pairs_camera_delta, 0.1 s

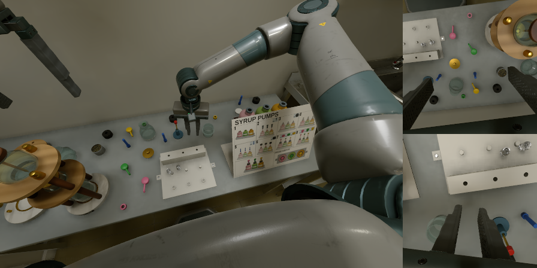R -37 -9 647, 0 57 82, -100 -5 4, 28. L -353 -85 310, 0 57 82, -97 21 -15, 128. Base. Head -15 55. Camera 1487, 0 -57 -82

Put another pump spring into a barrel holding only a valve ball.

R: position x=-36 y=+54 z=-11 rotation rx=+0.0 ry=+1.0 rz=+1.8 | L: position x=+0 y=+0 z=+0 | base forward=+0 left=+0 turn_left=+0.0 | head pan=-0.1 tilt=+0.0
